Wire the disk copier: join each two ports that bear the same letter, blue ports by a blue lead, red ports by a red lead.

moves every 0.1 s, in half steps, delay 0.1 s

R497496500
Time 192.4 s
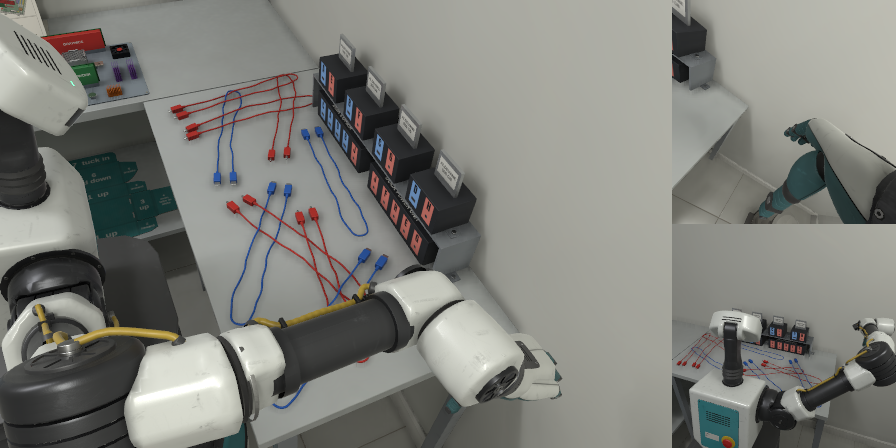C549 R561654317500600500590500543096t515488623i521606624m504606625r487607622l472604602e462596284

R496492502
R494484501e500492500
R494474501e498478499
R496462499501500498500e499464502
R494454501e500452507
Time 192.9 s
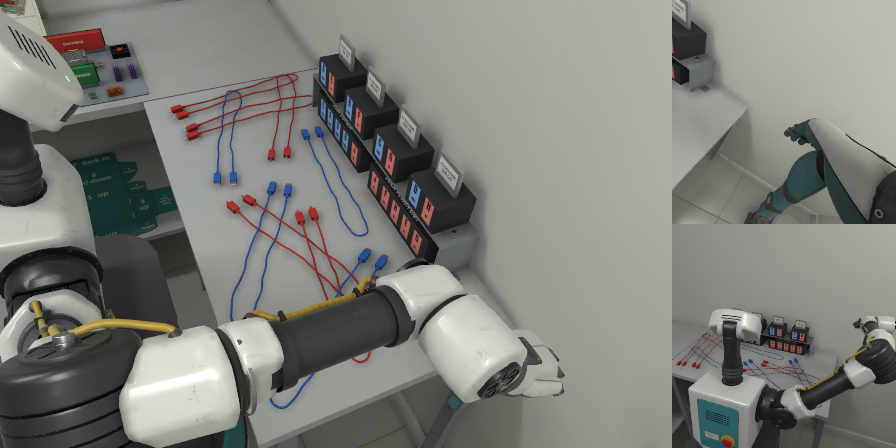C549 R561651317500600500590500543096t515488623i521606624m504606625r487607622l472604602e462593284

R496446499e501446513
R496442502e500442517
R497444500e501446516
R496448502e502450511
R497454500e501454508
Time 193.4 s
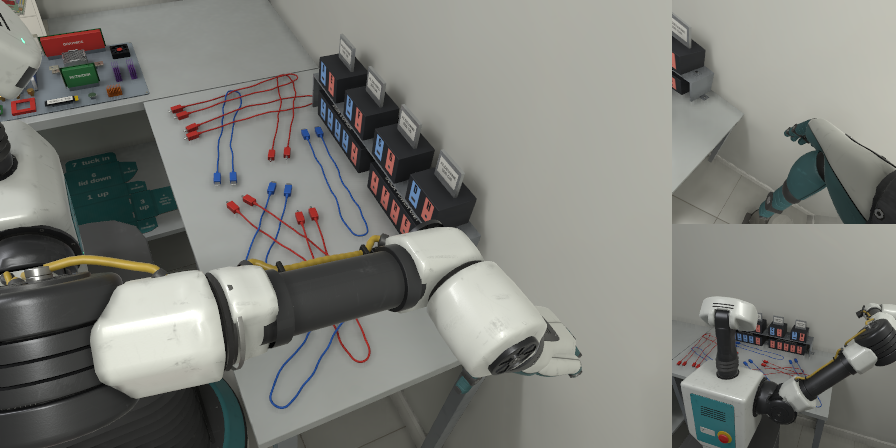C549 R561638316500600501590500543096t515488623i521606624m504606625r487607622l472604602e461579288

R497454500e501454508
R499456502e503454507
R498454503e503454507
R498452503e501454508
R497452500e501456506
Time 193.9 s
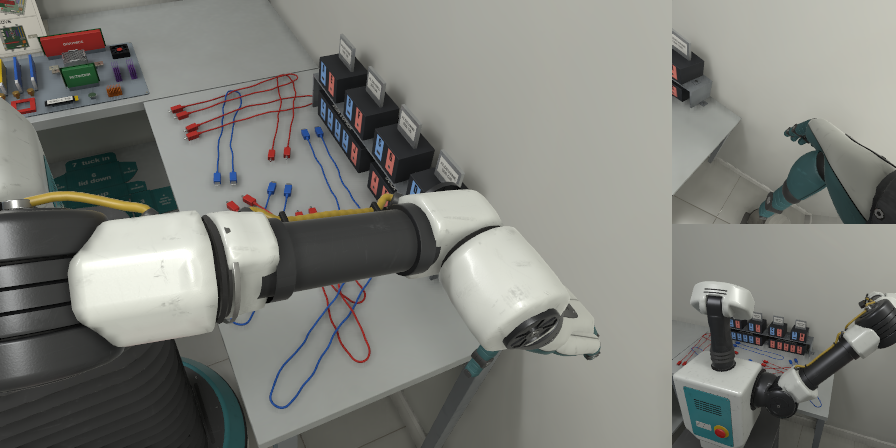C549 R561627317500600501590499543096t515488623i521606624m504606625r487607622l472604602e461567291

R497458500e502458504
R497454500e502456504
R496454502e502456504
R496452502e502456504
R498456503e504458505
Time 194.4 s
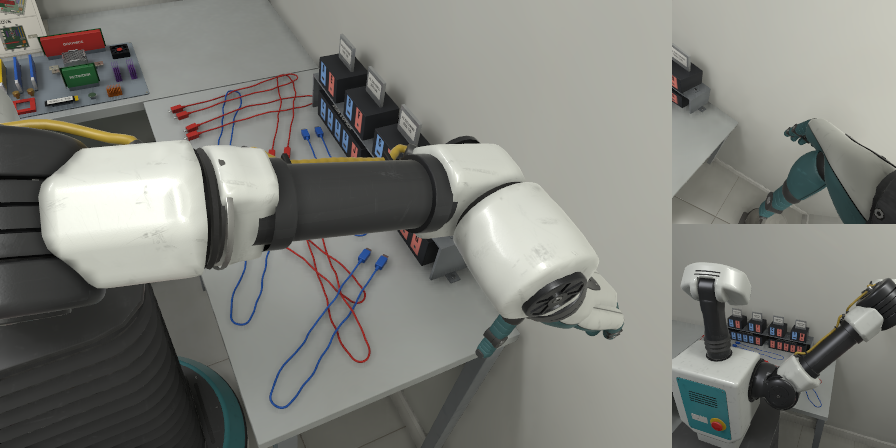C549 R561616316500600501590500543096t515488623i521606624m504606625r487607622l472604602e461555293

R499454502e504458505
R497456500e503458502
R496452502e502456501
R496454502e503456502
R496452502e503456502
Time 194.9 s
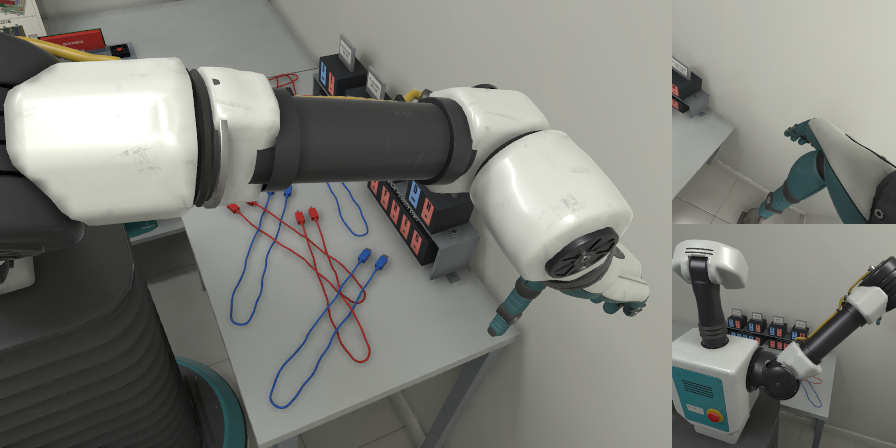C549 R561605317500600501590500543096t515488623i521606624m504606625r487607622l472604602e461543294

R496454502e503458502
R499454502e503458502
R499458502e504460501
R499460502e506460499
R496468502e505464496
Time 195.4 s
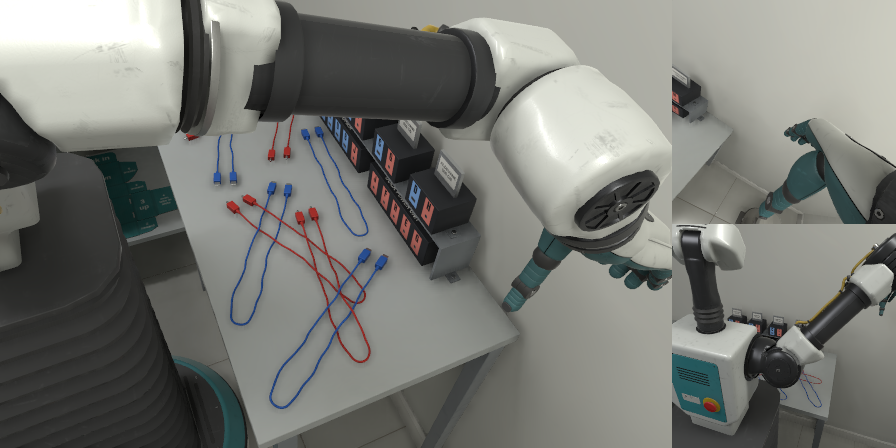C549 R561595317500600501590500543096t515488623i521606624m504606625r487607622l472604602e462532295

R496480502e505478496
R496490502
hold
hold
hold
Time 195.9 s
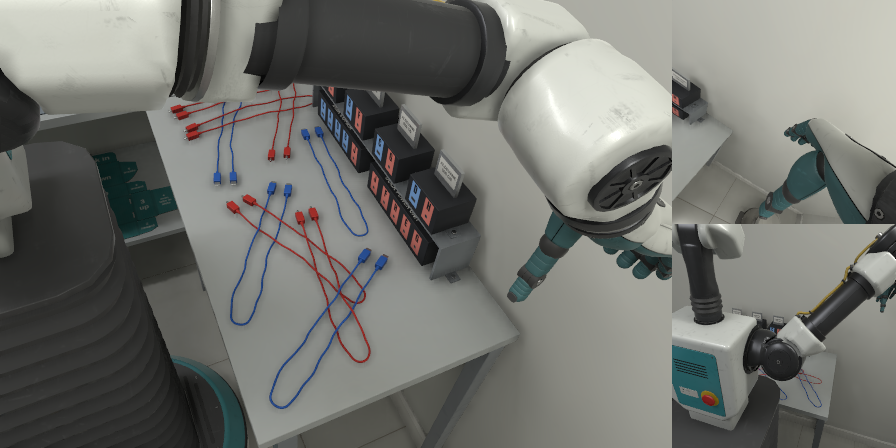C549 R561592317500600501590500543096t515488623i521606624m504606625r487607622l472604602e462526295

hold
hold
E493502
E471510
E438521
E406531
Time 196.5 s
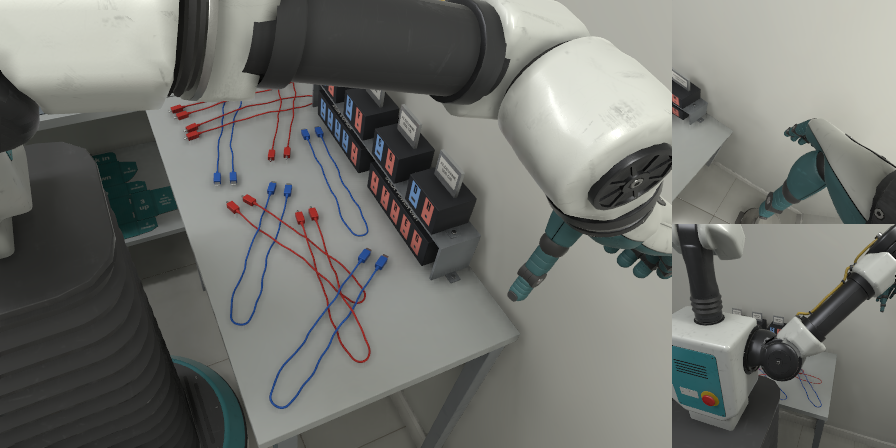C549 R561592317500600501590500543096t515488623i521606624m504606625r487607622l472604602e462527295

E386538
R496496500 E385538
E404532
R496496501498500500500 E438520
hold
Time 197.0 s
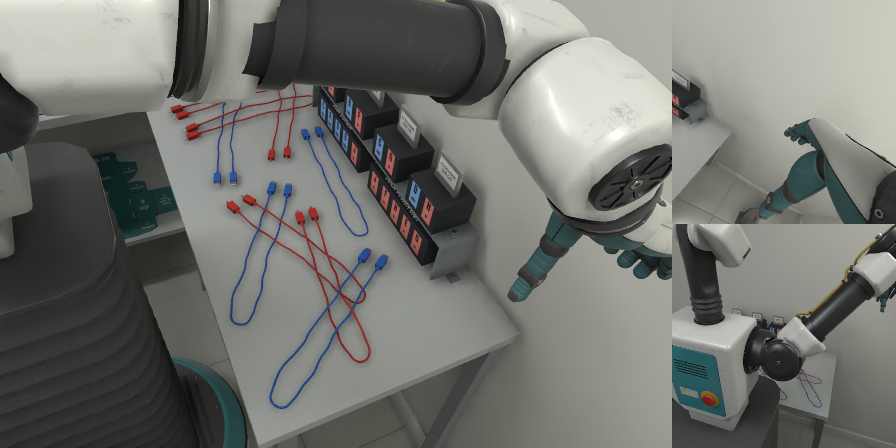C549 R561592317500600501590500543096t515488623i521606624m504606625r487607622l472604602e462527295

hold
hold
hold
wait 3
Ri499500500m500493500r500499500
Ri497500500m500467494r500480501l501492504
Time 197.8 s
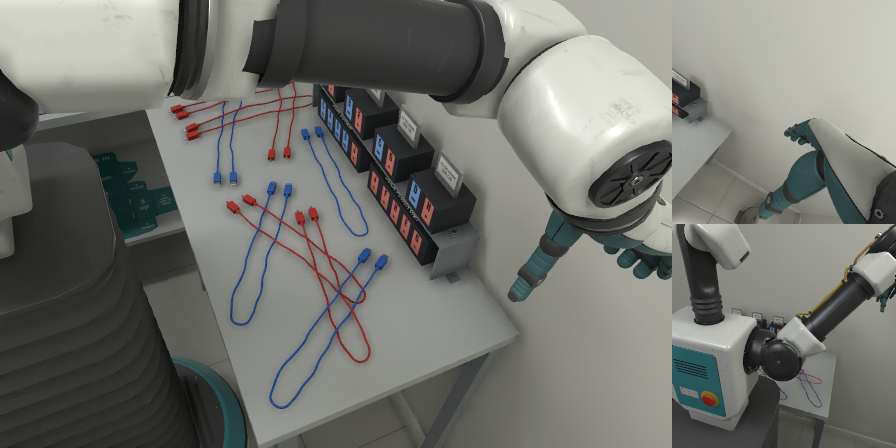C549 R561592317500600500590500543096t515488623i521606624m504606625r487607622l472604602e462526295

Ri495500500m501445473r501448487l503463506
Ri495500500m502449457r502438457l507439486
Rm502472461r502458447l506447460
Rm501492478r502486461l505473456
Rm500497492r501499487l501496474
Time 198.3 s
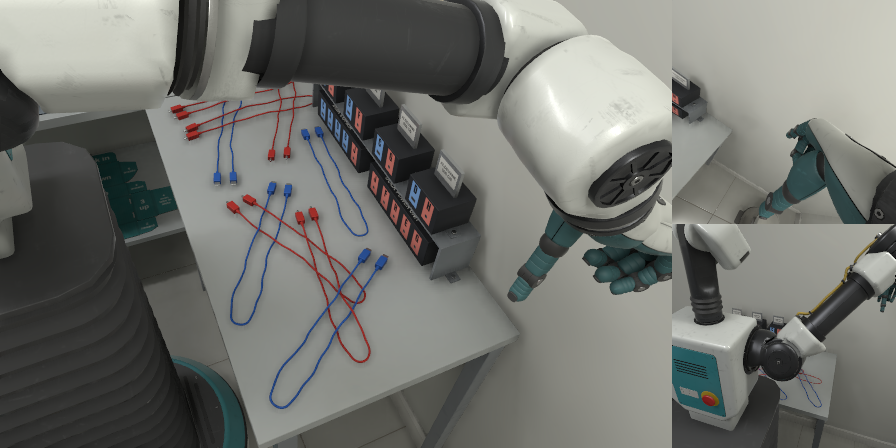C549 R561592317500600500590500543072t515488623i515605624m506545585r489541583l478543589e462526295

Rm500500494r500500498l500500491
Rm500500496r500500498
Rl500500498
hold
R494500498500500502500r500500498l500500498
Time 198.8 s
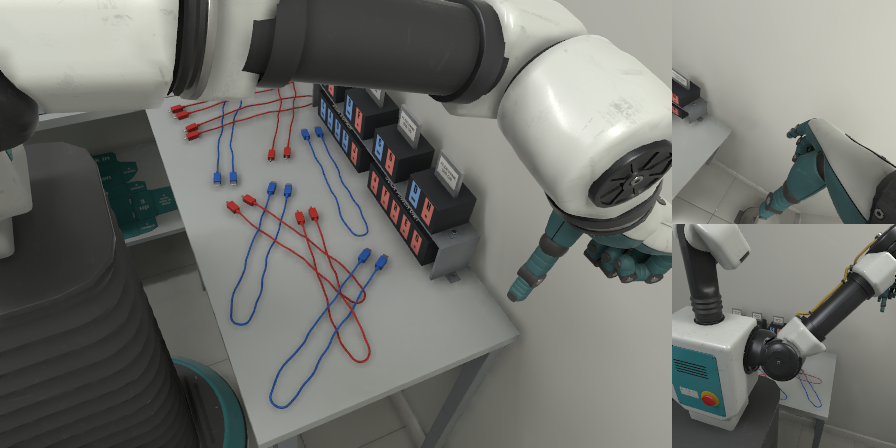C549 R561592317500600500590500543072t515488623i515605624m506543574r490540567l479538562e462526295

R492508490500502504500
R487520483498504508500
R483530475498506510500l500501499
R478540467497508514500
R474548461497508516500
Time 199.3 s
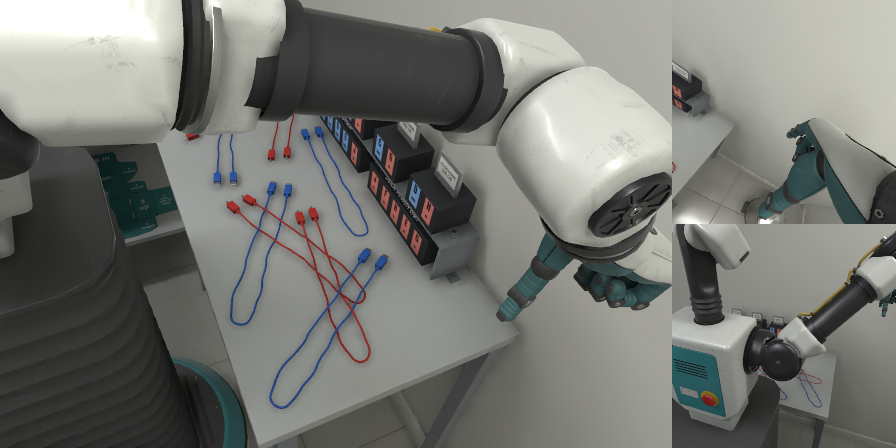C549 R559597313494600499591506540072t515488623i515605624m506543574r490540566l478539560e462528292

R470556455495510518500
R464566452493512520500
R460572448491514522500
R455578446491514522500
R453582446489516523500
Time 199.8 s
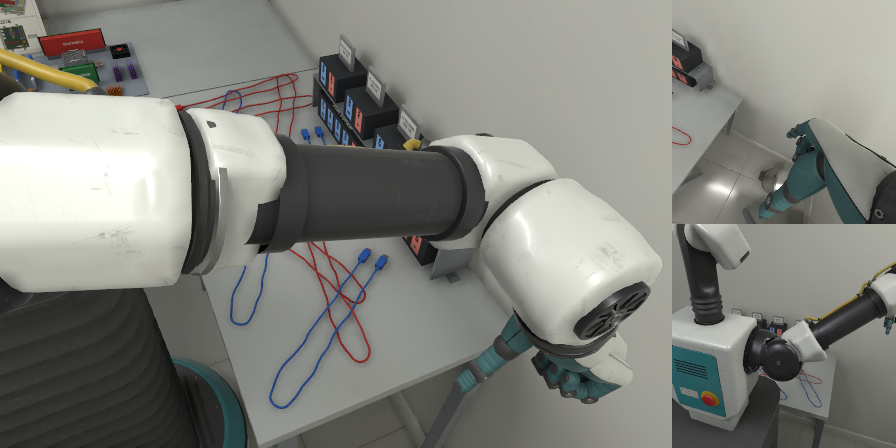C549 R550613300477597496592524530072t515488623i515605624m506543574r490540566l478539560e463537282

R452584448489516523500
R450588452487518521500
R448590456485518519500
R448588460483518515500
R450586466483520513500
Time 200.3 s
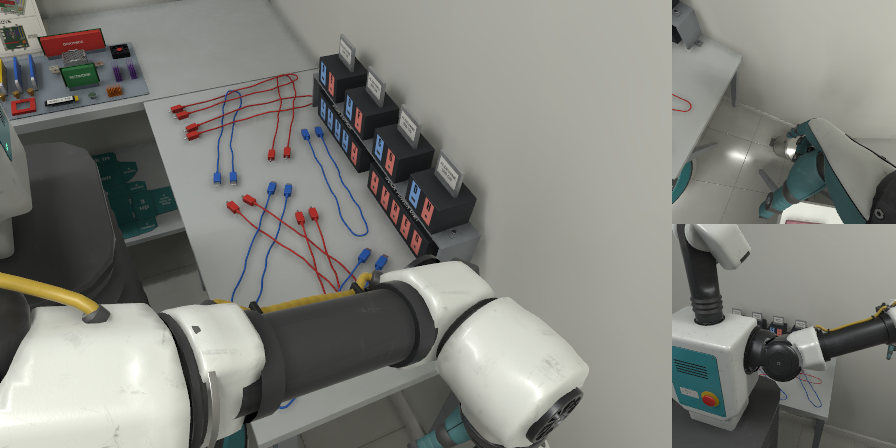C549 R538636287459591491590542513072t515488623i515605624m506543574r490540566l478539560e462553268

R453584474482520507500
R455582480482520503500
R459576488484522499500
R464568494484522495500
R468562503485524489500
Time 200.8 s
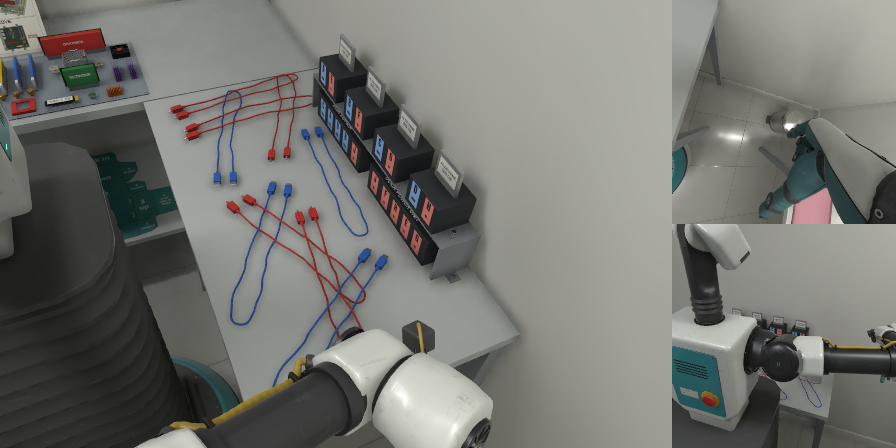C549 R527657281453587487588546490072t515488623i515605624m506543574r490540566l478539560e457576257

R472554511487524485500
R477546515489526482500e472582491
R479538519489526478500e470578497
R483528523493526476500e468584501
R485520525495528474500e464584506
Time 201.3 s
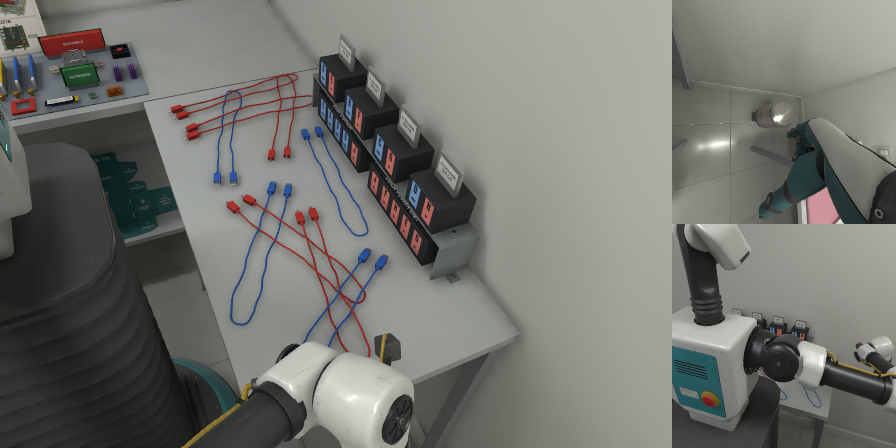C549 R522670284464592488589531466072t515488623i515605624m506543574r490540566l478539560e450599254

R487512525497528472500e466578510
R487508527499528472500e469574513
R489502525501526474500e471566515
R489498523501526476500e473560517
R491494520501524476500e473550519
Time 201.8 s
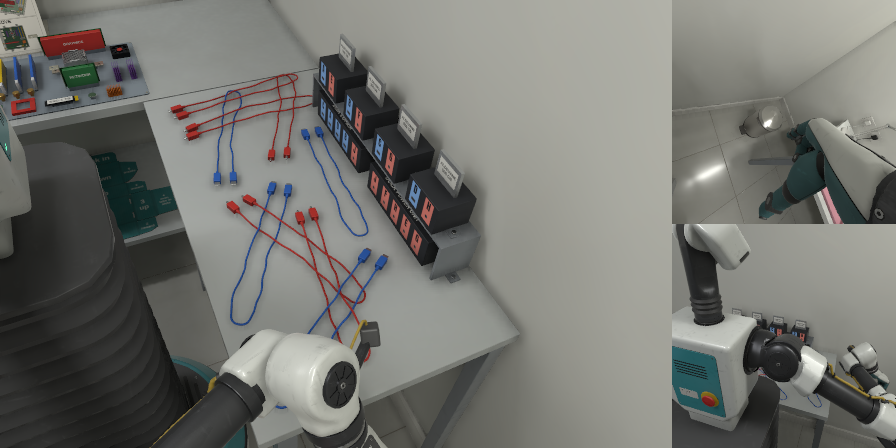C549 R519673290483598493583510445072t515488623i515605624m506543574r490540566l478539560e442619257

R491492518503522478500e479544515
R493490516503518482500
R493490512503516484500
R494494510501514488500
R496494508502510492500
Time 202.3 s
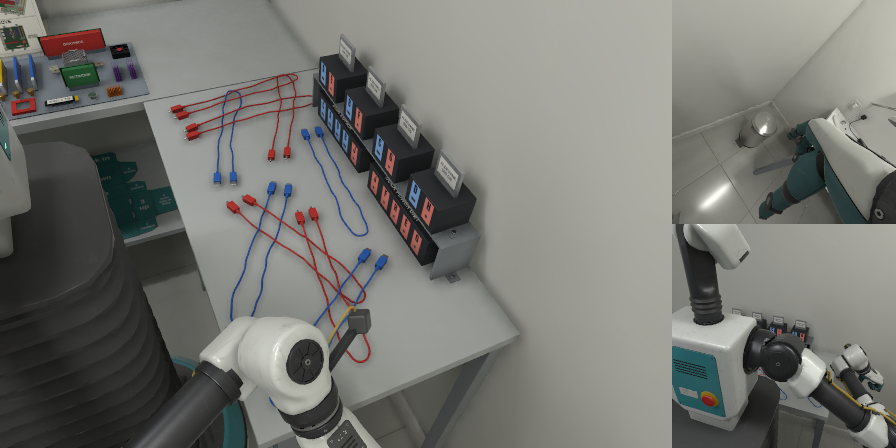C549 R518671293500600497573498432072t515488623i515605624m506543574r490540566l478539560e437629260

R498496508
R500496504500502498500
hold
R500498504
hold
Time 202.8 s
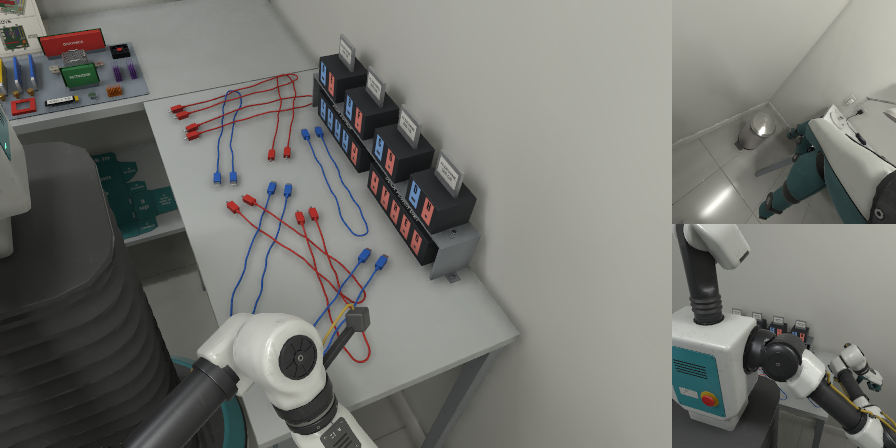C549 R518671294502600498570497429072t515488623i515605624m506543574r490540566l478539560e436632262

hold
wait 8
R500502504t500501501i500498501
R500518504t500512501i500483499
R500540504
R500566506t500513501i500487495
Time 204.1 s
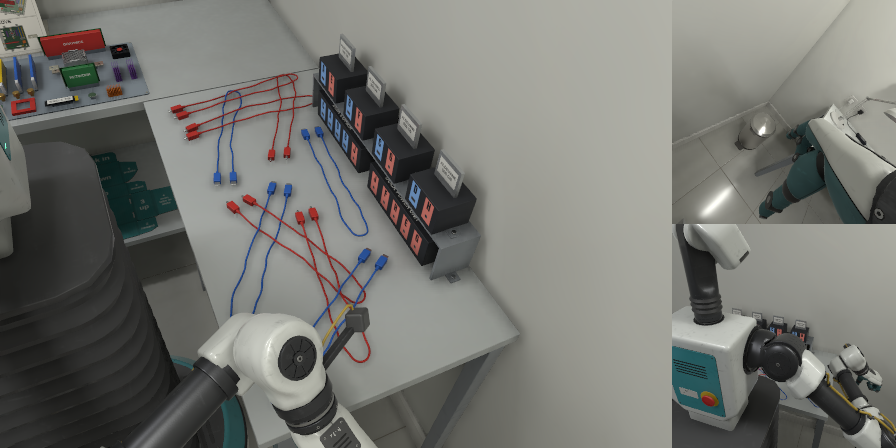C549 R517672294502600498570497429067t515490624i515600625m506543574r490540566l478539560e435635264

R500582506i501487483
R498576506t500504497i501489485
R498554504498498500500t500506493i501490489
R500528504t500511485i501491497
R500510502t500511484i501488500
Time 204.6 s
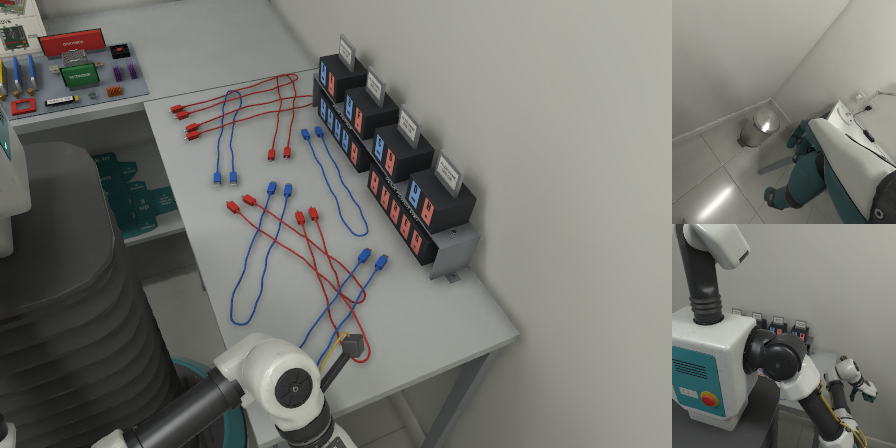C549 R517689294502600497571497429039t515506623i516576608m506543574r490540566l478539560e426651277

Rt501510488i501493500
Rt501509495i500495500
Rt501511499i500497500
Rt501510500
Rt501504500i501497499
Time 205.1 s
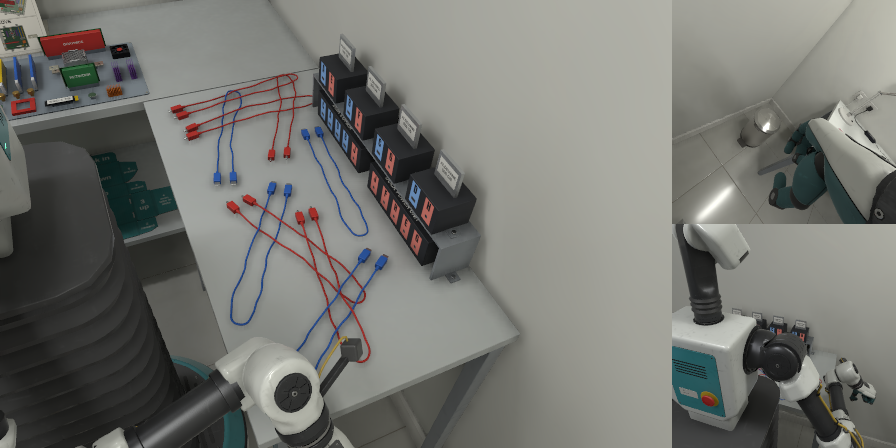C549 R517691294502600497571497430016t516523607i517565608m506543574r490540566l478539560e426652278

R500494504t501509495i503487493m500500498r500501498l501500498
Rt500501500i500499500m500501500r500501500l501500500
R500494504t500502499i500499500
Rt500498502i498507504m500500501r500500501l500500501
hold
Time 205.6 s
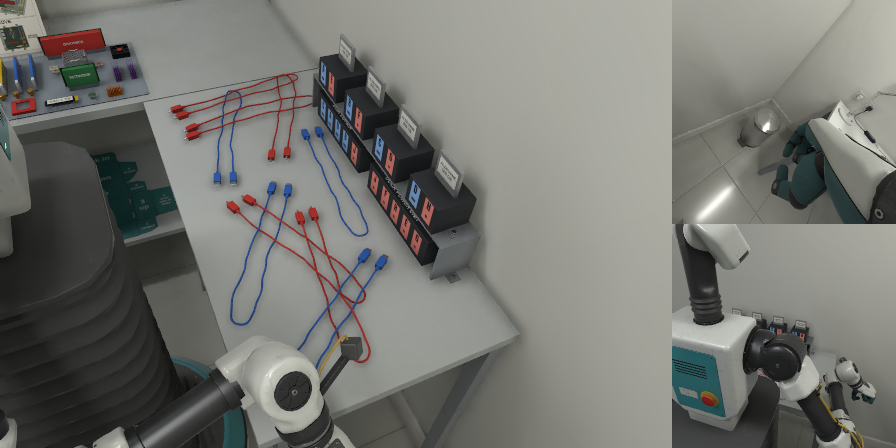C549 R517690295502600497571497430006t517531606i519560606m506544574r490541565l479539559e426652278

hold
B501502503
B502509511
B505518522
B507529535
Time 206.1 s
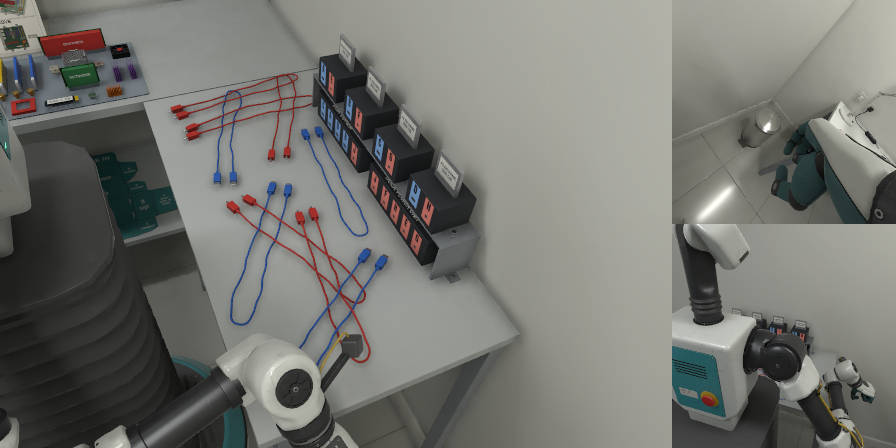C549 R518690297502600498572497430008t517530606i518563608m506543574r490541566l479539560e427652280

B509538546
B511546556
B512553565
B513559572
B513564578
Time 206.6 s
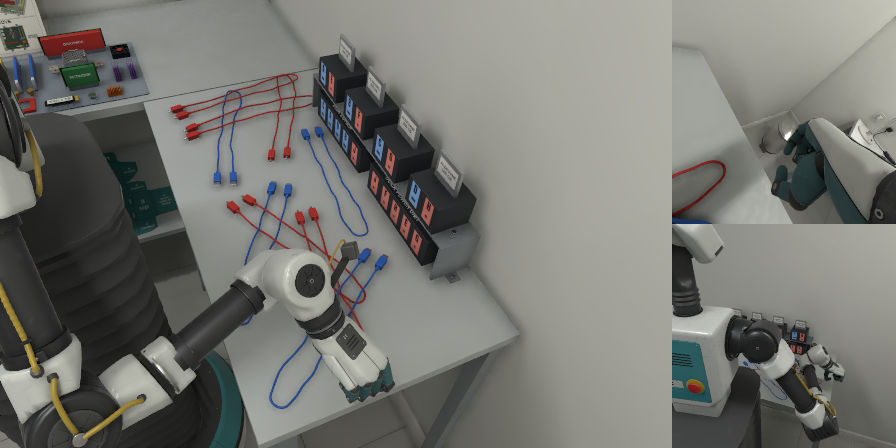C549 R523690341502600498583497444008t517530606i518563608m506543574r490541566l479539560e436652308

B514565580
B514566581
B514566581
B513564579
B512560574
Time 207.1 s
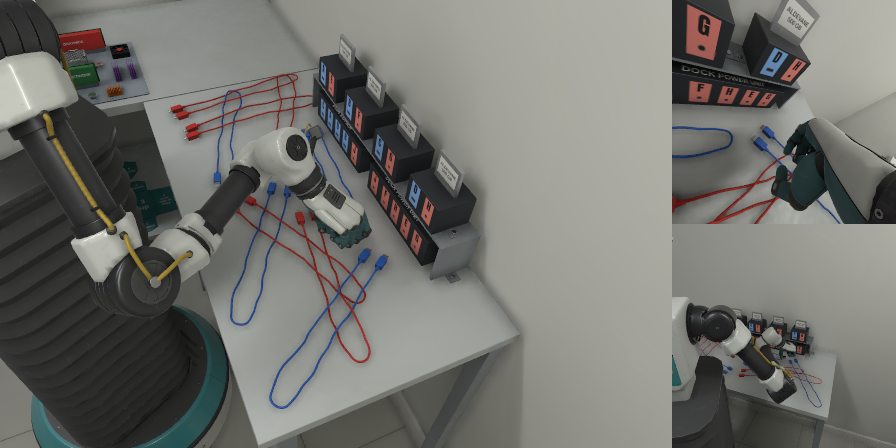C549 R514690413503600498595497470008t517530606i518563608m506543574r490541566l479539560e440652356

B512556568
B511549561
B510540550
B508532540
B506523528
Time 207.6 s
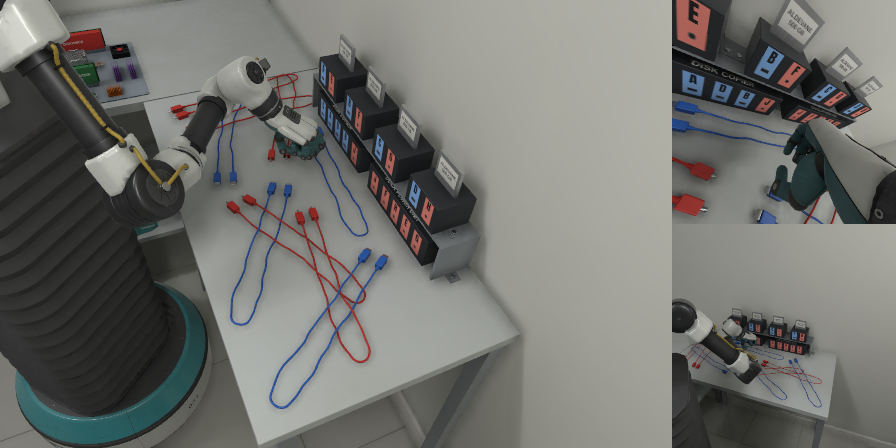C549 R492690467503600499600497493008t517530606i518563608m506543574r490541566l479539560e434651395

B503513516
hold
hold
hold
hold
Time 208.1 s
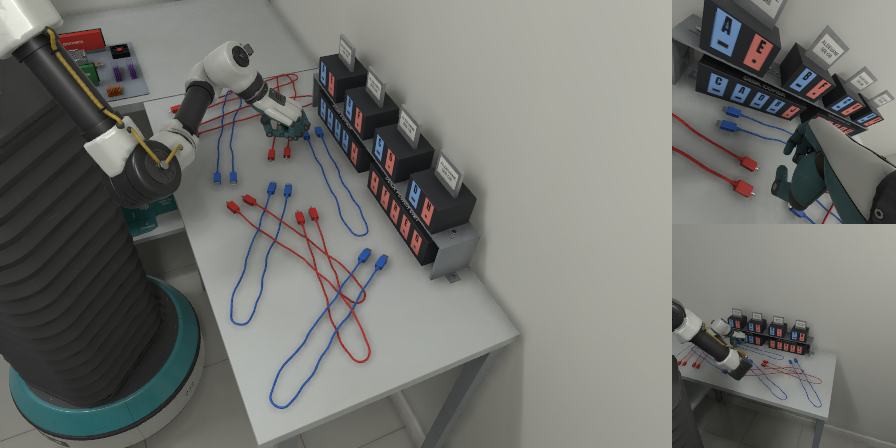C549 R486690479503600499600497498008t517530606i518563608m506543574r490541566l479539560e431651403

hold
hold
hold
hold
hold
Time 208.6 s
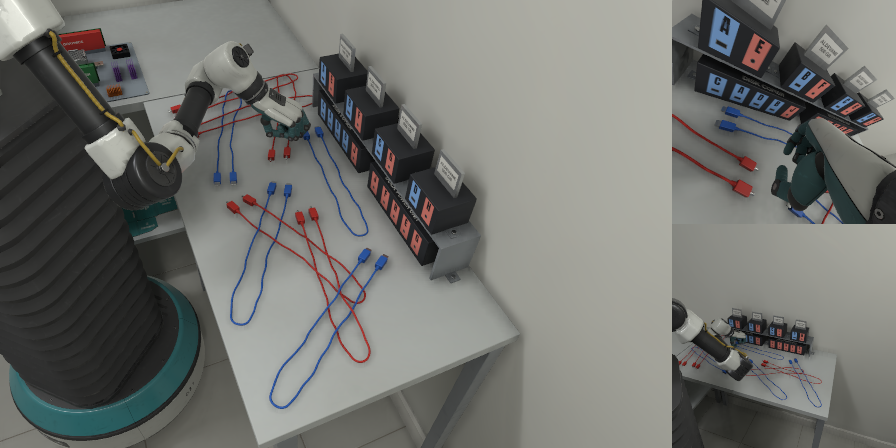C549 R485690479503600499600497498008t517530606i518563608m506543574r490541566l479539560e431652403

R497520500
R496540502500502500500
R493552502
R496546502
R499528502
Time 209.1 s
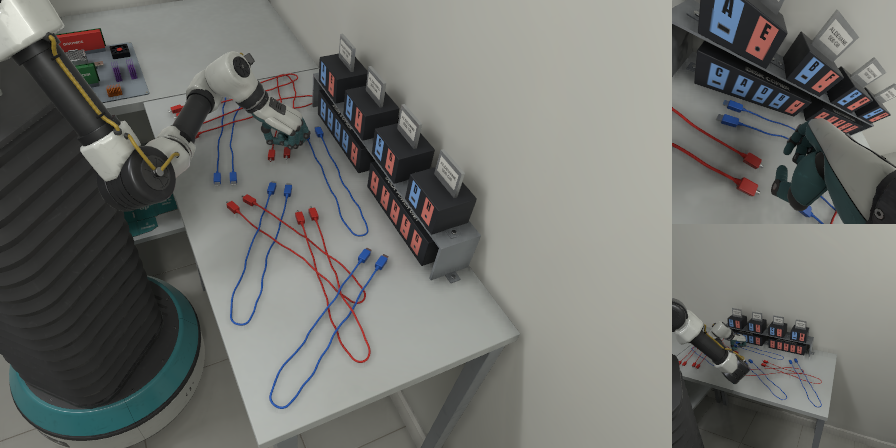C549 R485697478503600499600497497008t517530606i518563608m506543574r490541566l479539560e426655405

R499510502
hold
hold
hold
hold
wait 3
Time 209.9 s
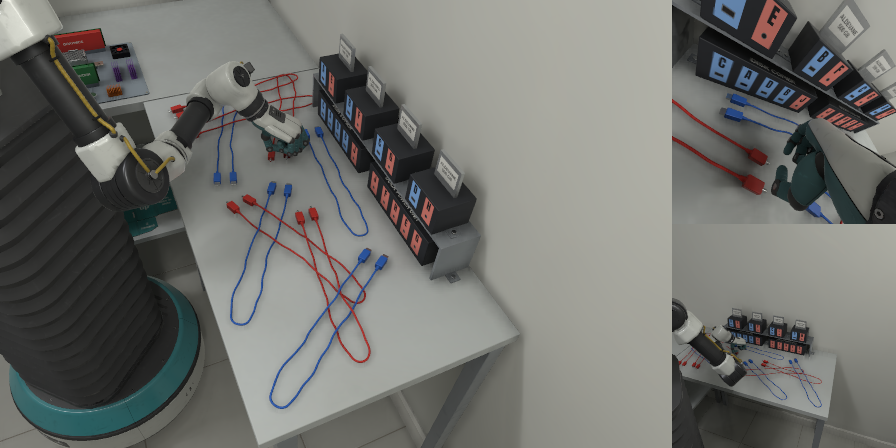C549 R485701478503600499600497497008t517530606i518563608m506543574r490541566l479539560e424656406

R500502518
R501510535501498498500
R499514550
R498516554
R498518554
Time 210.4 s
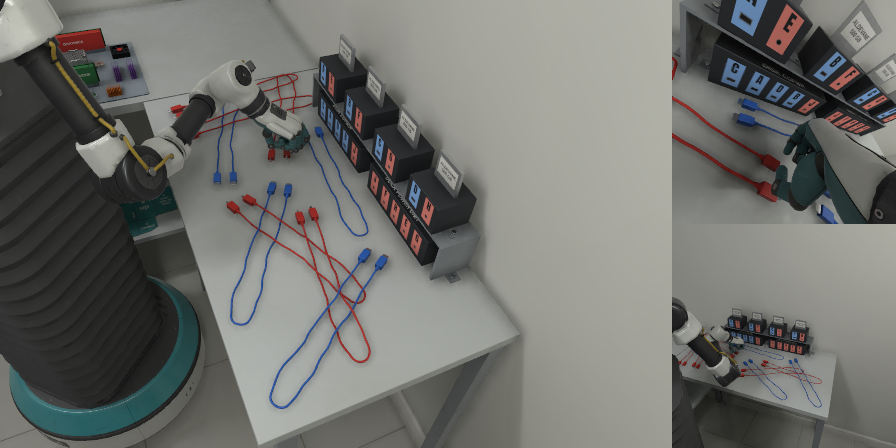C549 R485703485504600500600496498008t517530606i518563608m506543574r490541566l479539560e421660412

R498522548500498500500
R499524528
R499524510t500505500i501495500
R499516492
R498506485i500494500
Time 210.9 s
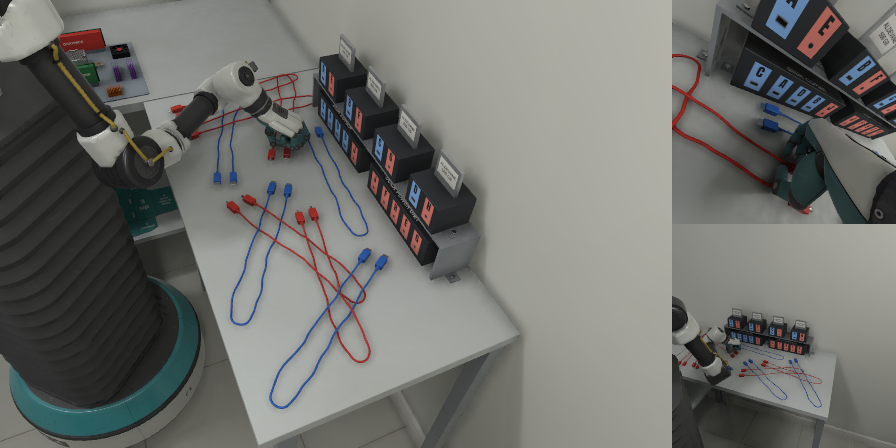C549 R485710493503600500600497499005t517532606i518561608m506543574r490541566l479539560e416663424

R499500486i500494500
Ri500495500
Rt500502500i501495500
Rt500503500i501495499
Rt500499500i501495499
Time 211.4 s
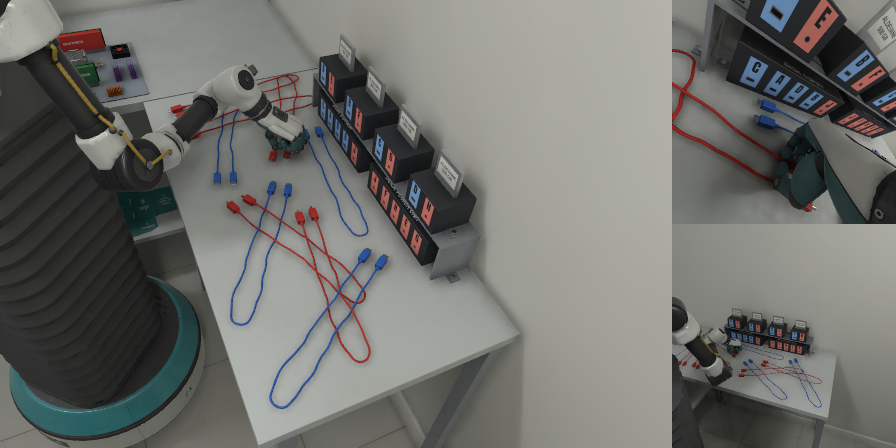C549 R485710491504600500600496499000t518536607i519554608m506543574r490541566l479539560e417663422

Rt500503498i500496498l500500499
Rt500507496i501493496m500500497r500500497l500500497
Rt501512494i502490493
Rt501511495i502491494m500500497r500500497l501500497
R494486500500502500500m500500497r500500497l501501498
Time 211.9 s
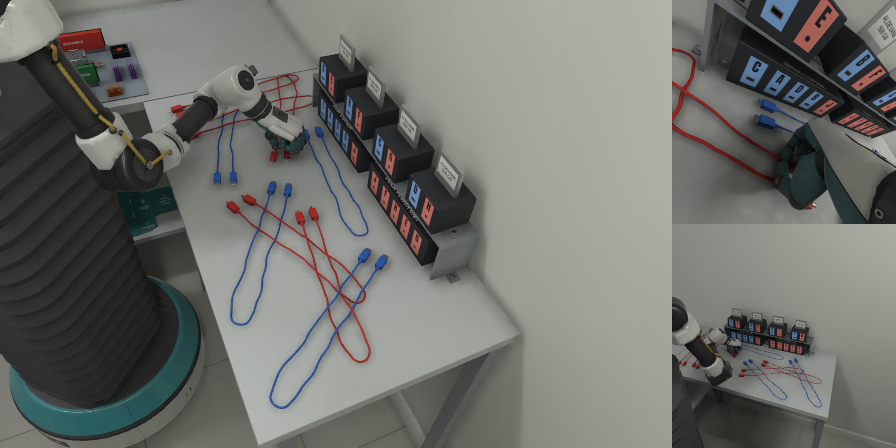C549 R485710491504600500600496499000t518537606i519552607m506543571r490540563l479539557e417663422

R492464501500504500500t500507497i501494497m500500497l501501498
R476458503501518498500t500506497m500500497r500500497l500500498
R451470505500538500500t500504498i501496498m500500497r500500497l500500498
R425488507500556500500t500505498i501495497m500500497l500500498
R416492509500564500500t500507497i501494496m500500497r500501497l500501498
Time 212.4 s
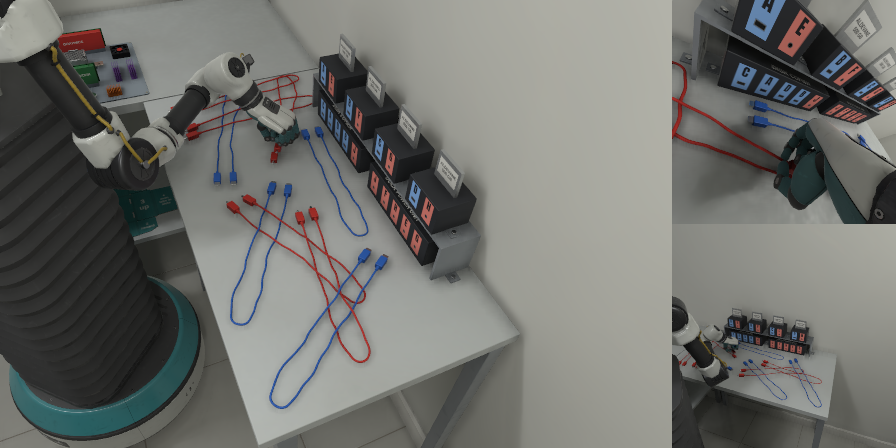C549 R479704491503600500598497481000t518536606i519552608m506543567r490540559l479540554e414664424

R422500507498560499500i501493496l500501498
R437510506498550499500t501509496i502492495m500501498
R458522503499532502500t501510495i502491494r499501499l500501499
R480530501499516502500t501508496i502492495
R494526500t500505498i501495497m500501499r499501499
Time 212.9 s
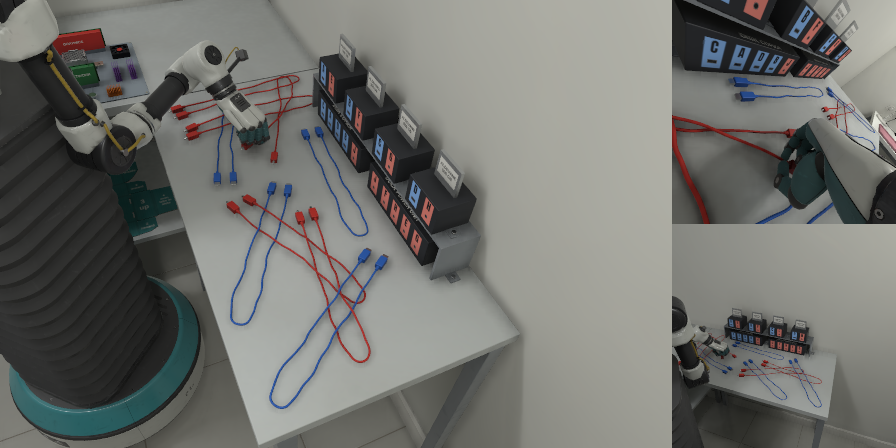C549 R464707492503600498582496444000t518537606i519552608m506544563r490542556l478542551e399667439

Rr500501499
R497500500
Rr500501500
hold
hold
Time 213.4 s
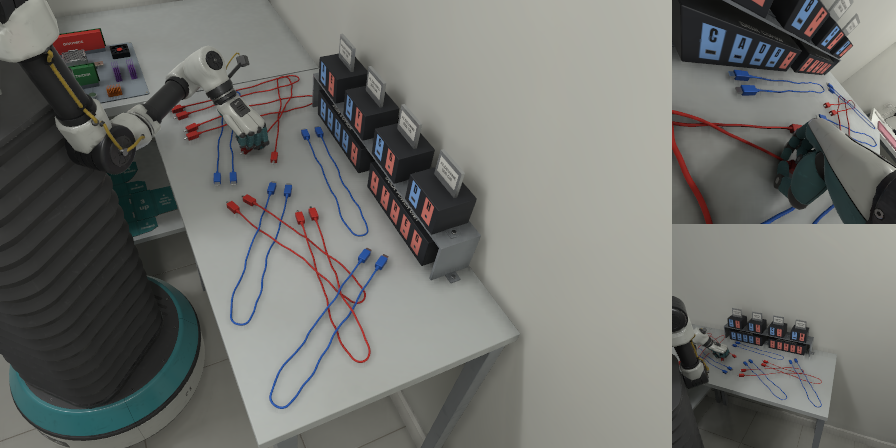C549 R463710492503600498582496443000t518537606i519552608m506545563r490543556l478542551e399667439

hold
Rt501504498i501497498m500499502r500500501l500500501
Rt500499499i500503499m500501504r500500503l501498503
Rt500495501i499509500m500499509r500498507l500499505
Rt500493502i499510500m500501507r500498508l500498504
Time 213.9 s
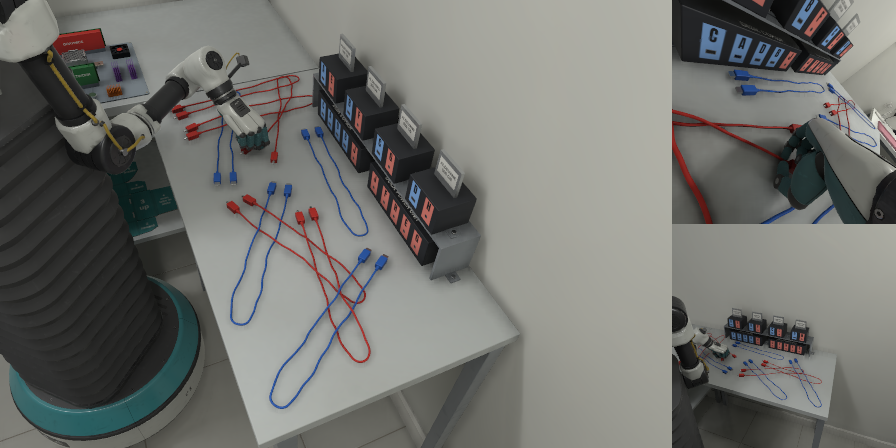C549 R463710492503600498582496443000t518536606i519555608m506545565r490543558l478541553e399667439

Rt500494500i499508500m500500504
Ri499504500m500500502r500499503l500500502
Rm500498503r500500502l501500502
Rr500500501
R499484502m500500502l501500501
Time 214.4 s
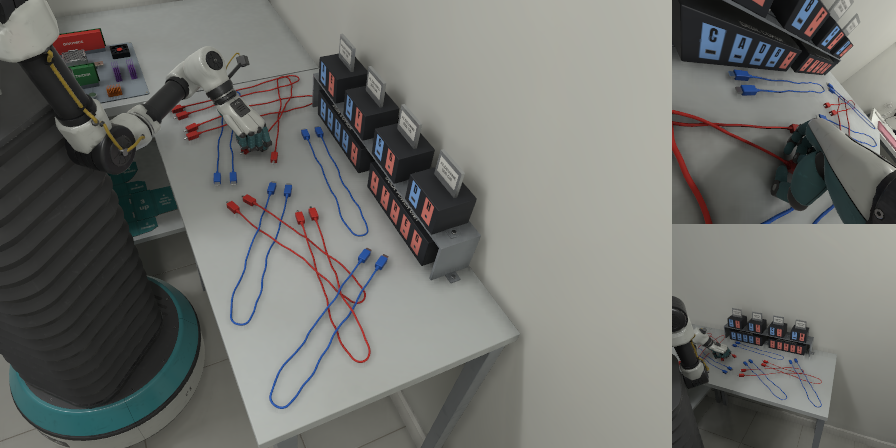C549 R463710492503600498582496443009t518530606i518564608m506544573r490540566l478540558e399667439

R499464502t500501500m500500501l500500501
R499448502501490498500
R499448502503476500500
R499462502504458498500l500499501
R500482500504446498500
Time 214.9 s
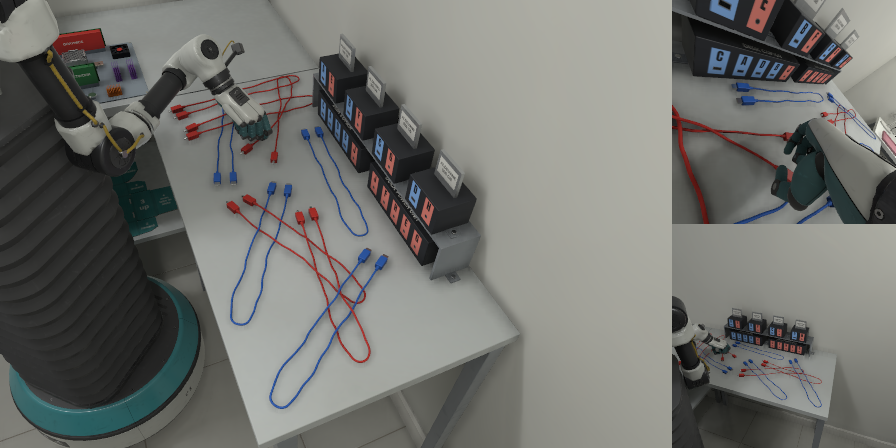C549 R464701493504600499588497452008t518530606i518564608m506543575r490540566l478540559e399667438

R499494502504440498500
R499498502504438498500
R500498503506438500500l501500500
R500500503506438500500
R500498503506438500500
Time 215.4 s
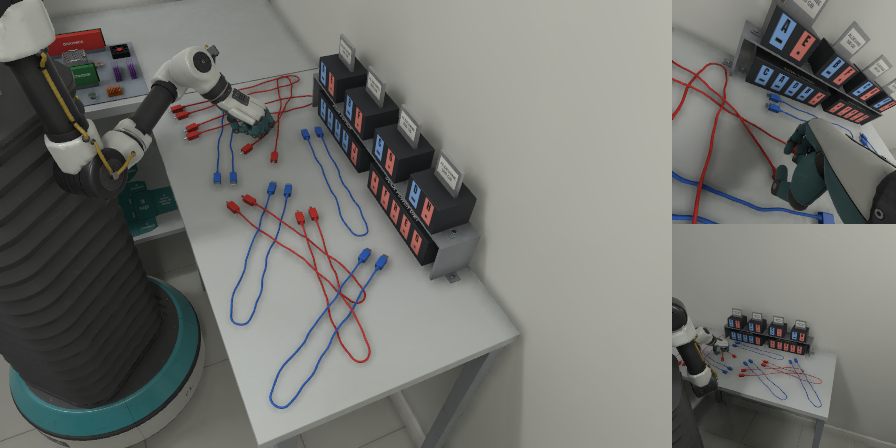C549 R464700493503600505600497502008t518531606i518564608m506543575r490540566l479539560e399667422

R500498503504438501500
R500498503504438501500
R502498504506438502500
R502500504505438504500
R502498504505438504500
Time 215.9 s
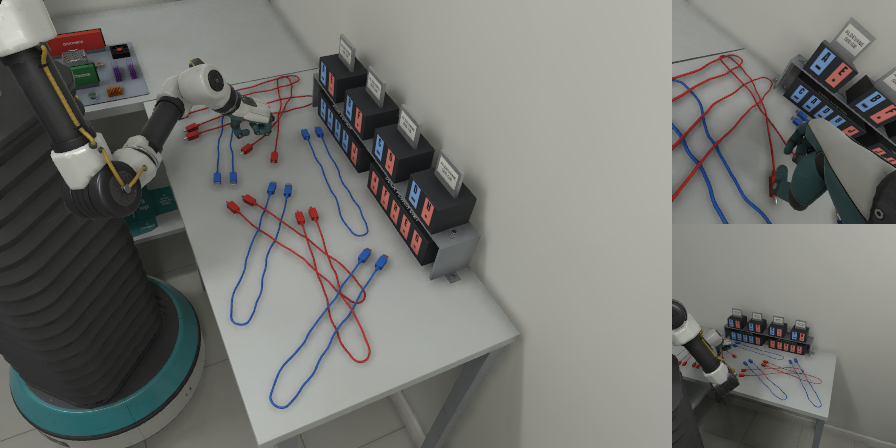C549 R464700494498600510584496554008t518531606i518564608m506543575r490540566l479539560e412660403

R502498504505438504500
R502498504505438504500
R503498505502438504500
R503498505502438504500
R503498505502438504500
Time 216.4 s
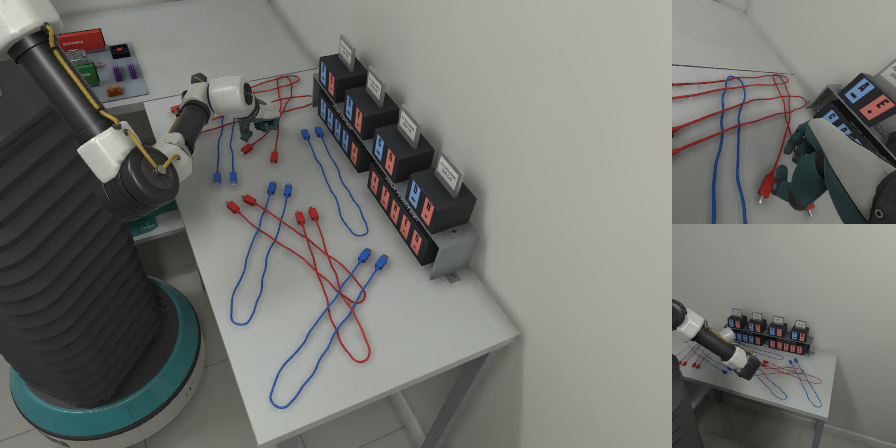C549 R465700495490599509545497589008t518531606i518564608m506543575r490540566l479539560e433645393

R503500505500438506500
R505500507500438506500
R502498507500440506500
R501498508500438506500
R499498507499436504500
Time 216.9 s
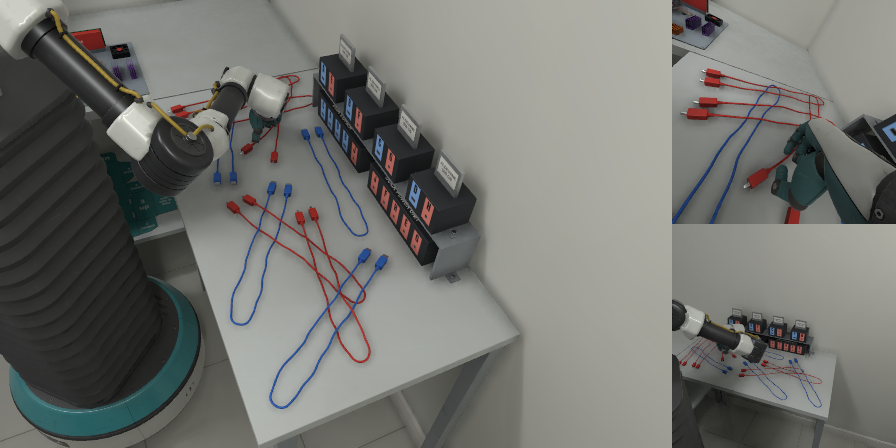C549 R465701495483599502493497600008t518531606i518564608m506543575r490540566l479539560e447635398

R499498507499436504500
R499496507498436506500
R499496507498440506500
R498498506497442503500
R496498505497450503500
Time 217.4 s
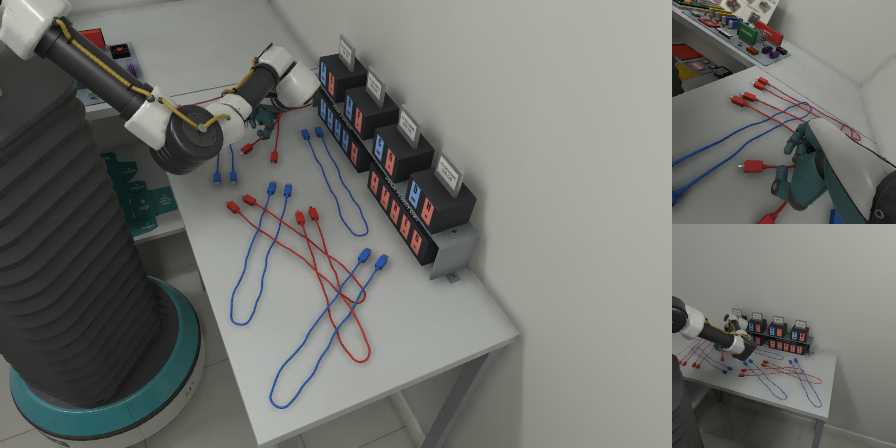C549 R466701497480598491443496582008t518531606i518564608m506543575r490540566l479539560e447642416

R497498503497462503500
R499496502497478500500
R498496499498492499500
hold
hold
